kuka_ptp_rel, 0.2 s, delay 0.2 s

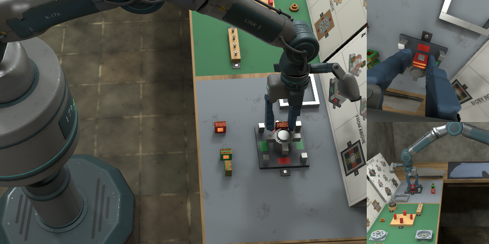R joints 2 62 63 -16 55 95, 743 -87 53, 1 -23 -97, 100 4 0, 37. Torso joints 216. Base. Camera 520 -824 1184, -3 55 -83, 100 0 -4

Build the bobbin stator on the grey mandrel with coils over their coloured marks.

PTP_REL {A1 0.31, A2 -5.02, A3 6.88, A4 0.42, A5 -3.92, A6 0.08}
GRIP(40.8)
